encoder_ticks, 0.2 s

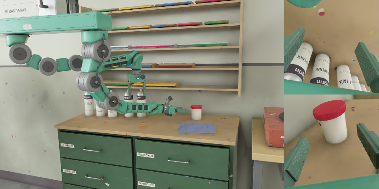R joints 27 -20 51 48 81 29 89, 521 -618 76, 60 -79 -16, -80 -61 0, 84. L joints -55 61 20 16 139 120 -132, 392 -326 197, 0 0 -100, -56 83 0, 91. Torso joints 394. Base. Camera -1300 -869 504, 94 28 -17, 28 -96 -3
2357,1824,2623,2595,2967,2380,3059,84,1421,2740,2279,2232,3629,3416,547,91,394,0,0,2048

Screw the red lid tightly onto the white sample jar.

2355,1813,2629,2603,2968,2383,3056,84,1421,2740,2279,2232,3629,3416,548,91,394,0,0,2048
